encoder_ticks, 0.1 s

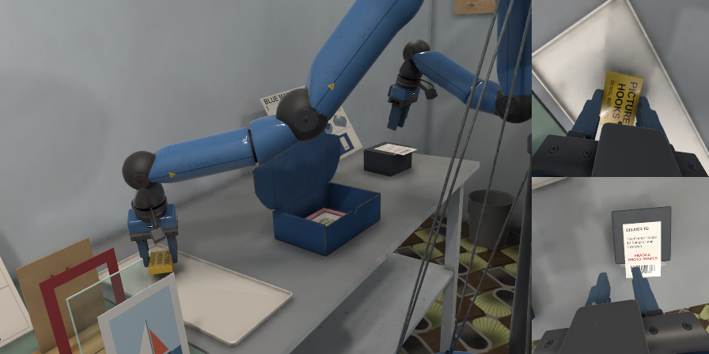R joints 10 -13 130 3 -102 -9, 394 -262 173, 27 0 -96, 0 -100 0, 34. L joints 46 32 50 15 -80 -86, 498 564 51, 21 -15 -97, -61 -79 -1, 49. Torso joints 792. Base. Camera -319 1046 535, 66 -67 -33, -73 -68 -8
2167,1906,3528,2079,889,1940,34,2569,2412,2617,2219,1136,1072,49,792,0,0,2048

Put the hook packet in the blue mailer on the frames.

2169,1905,3529,2079,889,1939,34,2570,2341,2810,2215,1027,1142,41,792,0,0,2048
